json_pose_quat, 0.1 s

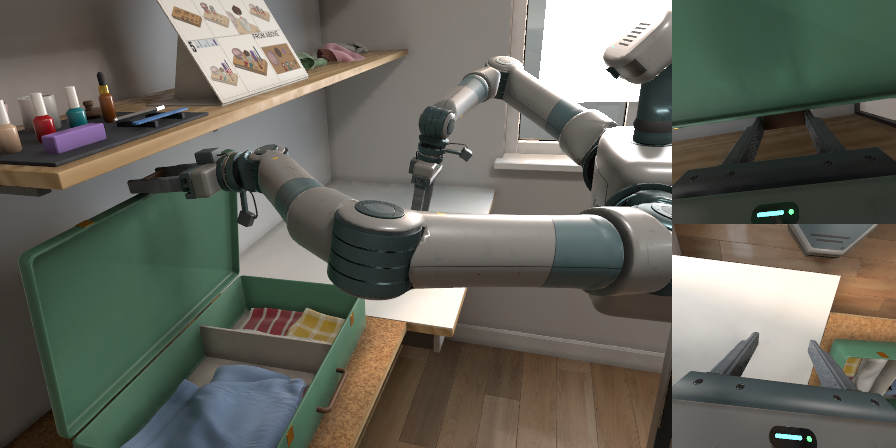R 514 -246 222, 18 -1 -98, 7 100 0, 90. L 924 255 470, 99 2 -10, -2 100 0, 70. Base. Camera 262 1012 738, 33 -86 -38, -94 -33 -7
{"right": {"position": [0.514, -0.246, 0.222], "rotation": [0.089, 0.033, 0.996, -0.002], "gripper": 0.090}, "left": {"position": [0.924, 0.255, 0.470], "rotation": [0.669, -0.009, 0.743, 0.008], "gripper": 0.070}, "base": [0.000, 0.000, 0.000]}

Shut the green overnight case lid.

{"right": {"position": [0.513, -0.246, 0.222]}, "left": {"position": [0.886, 0.255, 0.468], "rotation": [0.644, -0.010, 0.765, 0.008], "gripper": 0.064}}
